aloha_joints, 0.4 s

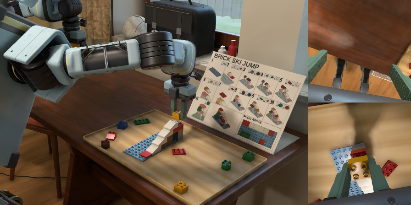R joints -30 118 41 95 103 -68 28, 504 -442 109, 0 0 -100, -7 -100 0, 31. L joints 130 19 -85 106 102 -96 87, 431 31 245, 0 0 -100, 0 -100 0, 110. Torso joints 379. Base. Camera -590 -1144 711, 74 55 -39, 60 -80 2
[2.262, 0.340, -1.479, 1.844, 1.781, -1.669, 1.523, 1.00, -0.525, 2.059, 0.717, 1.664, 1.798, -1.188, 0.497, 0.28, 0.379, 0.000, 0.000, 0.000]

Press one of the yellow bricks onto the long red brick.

[2.262, 0.340, -1.479, 1.845, 1.781, -1.669, 1.523, 1.00, -0.561, 2.070, 0.704, 1.666, 1.777, -1.142, 0.514, 0.00, 0.379, 0.000, 0.000, 0.000]
